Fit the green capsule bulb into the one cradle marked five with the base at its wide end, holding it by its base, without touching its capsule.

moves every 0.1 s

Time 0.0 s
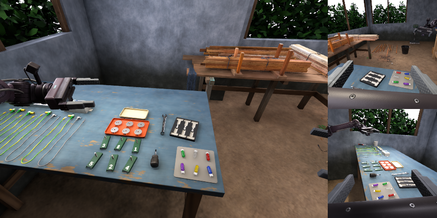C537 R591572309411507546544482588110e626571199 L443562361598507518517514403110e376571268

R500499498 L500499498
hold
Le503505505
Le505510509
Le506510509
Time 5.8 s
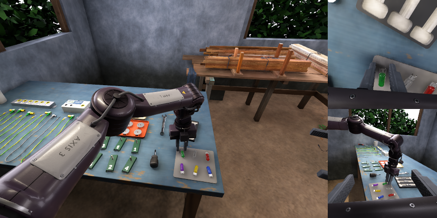C537 R590573308411507546544482588110e625571198 L519641363501599490600500508024e468551318

L499499498500500500496
hold
hold
L498499499
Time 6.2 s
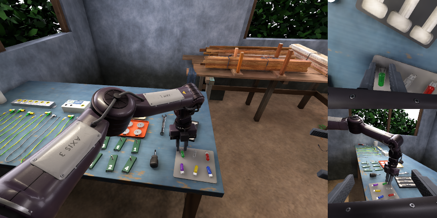C537 R590573308411507546544482588110e625571198 L519641363501599490600500508020e468551318

hold
L498499498500500500496
hold
L499499499500500500496
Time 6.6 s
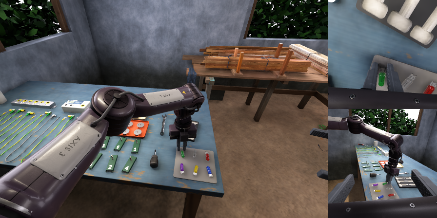C537 R590573308411507546544482588110e625571198 L519640363500599490600500508013e468551318

hold
L498500498500500499497
hold
L498499498500500500497
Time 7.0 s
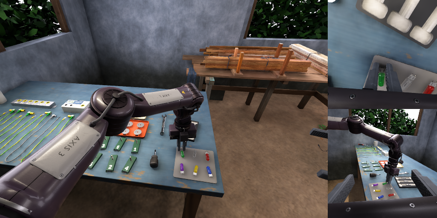C537 R590573308411507546544482588110e625571198 L519640363501599490600500508013e468551318

L499499499500500500497
L499494499500500500497
L498487499500500500497e503491499
L499482501501492501497e505485497
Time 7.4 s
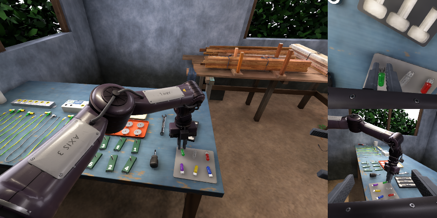C537 R590573308411507546544482588110e625571198 L519637363501599490599500510013e468549318

L499481504501482502497e507489497
L499484505501475502497e506491497
L499488506502470502497e504494498
L499491506502468502497e505498498
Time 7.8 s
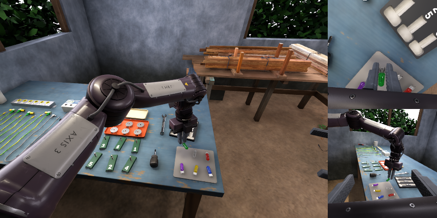C537 R590573308411507545544482588110e625571198 L520630366501600493587503549013e469543317

L499492507502468502497e506500498
L499493508502468502497e509500497
L499494508502468501497e509501497
L500495508502468501497
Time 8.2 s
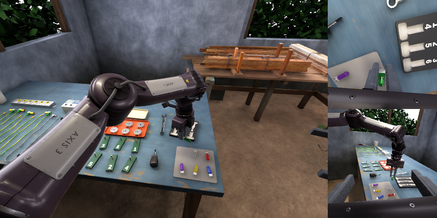C537 R590573308411507546544482588110e625571198 L520628370502600496554502584013e470542317

L500497507502469500497
L499498507502468500506e509506497
L498499508502468500500e510503496
L500500508502468500500e513507496
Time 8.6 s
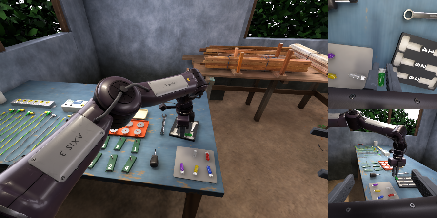C537 R590572308411507546544482588110e625571198 L520627375502600500507500600013e473544316

L500501508502468499500e512509496
L499502508502468499500e511509497
L499503507502468499500e512510496
L499503506502469498500e509511496
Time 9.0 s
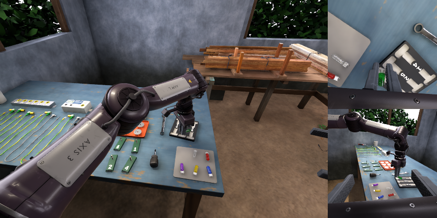C537 R590573308411507546544482588110e625571198 L521628379502600504459497591013e476547315

L498504505502469498500e507510497
L498506504501468498500e508508497
L499506504501468497500
L499507503502468497500e503509499
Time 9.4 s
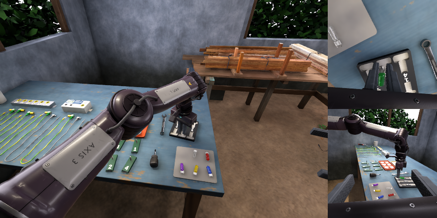C537 R590573308411507546544482588110e625571198 L521631382503600507421498561013e478550314

L498508501502468497500e499508500
L497507500501475497500e501509500
L497506499501484498500e502508500
L498504497501492499500e503506498
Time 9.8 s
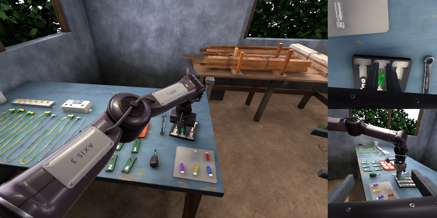C537 R590573308411507546544482588110e625572198 L521635383503599510405500532013e477553315

Re501498501 L498501497e504504498
Le504503498
L498499497500500500500e504502498
Le504501498
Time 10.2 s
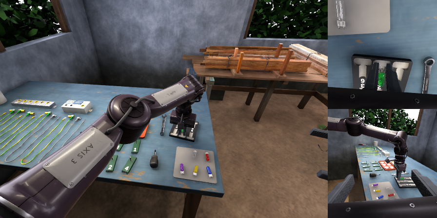C537 R590573308411507546544482588110e625571198 L521635383503599510405500530013e477553315

hold
hold
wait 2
L497499496
hold
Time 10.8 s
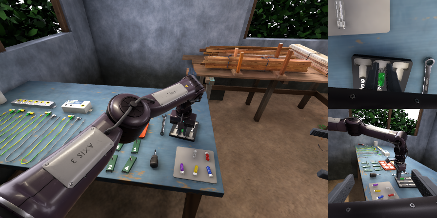C537 R590573308411507546544482588110e625572198 L521635383503599510405500531013e476553315

hold
L497504498500502500500
L498509498500504500500
L498509497
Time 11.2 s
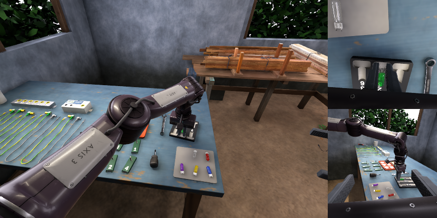C537 R590573308411507546544482588110e625572198 L521637383503599510406500534013e477554315

L498506497
L497504498
L498503497
L498501497
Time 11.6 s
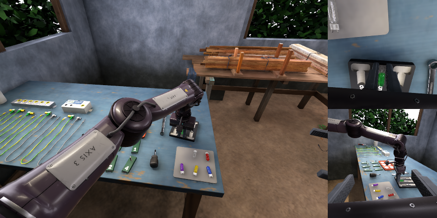C537 R590573308411507546544482588110e625572198 L521640383504599510406500534013e478556314

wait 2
L497499497500500500510
L497499497500500500504
L498497497
L498492497
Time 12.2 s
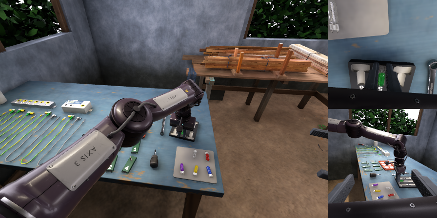C537 R590573308411507546544482588110e625572198 L521639383503599510406500534013e478556314

L496487495501500499500
L494481494504500497500
L494474494507500495500
L494471492509500494500
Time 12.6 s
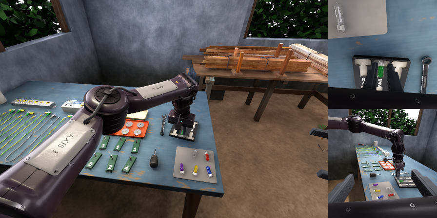C537 R590573308411507545544482588110e625572198 L520631381507598516406501534017e462549320

L495469488511500493500e449491506
L494469486512501492500
L492471486513501492500
L493475487513500492500
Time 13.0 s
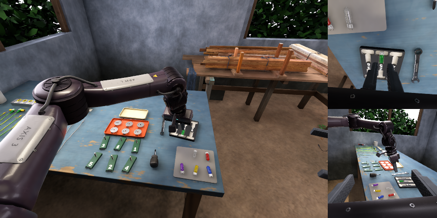C537 R591573308411507545544482588110e625572198 L518618376518592534407505535017e439545321

L495481489510500493500
L497486493506501496500
hold
L499499499501500499500
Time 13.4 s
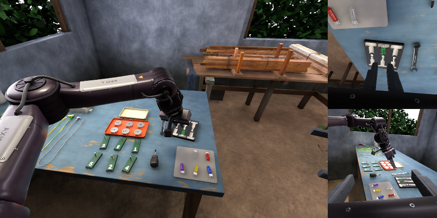C537 R591573309411507545544482588110e625571199 L517612374524587543407508536017e430544319

L499500499
L498499499500500500500
hold
hold
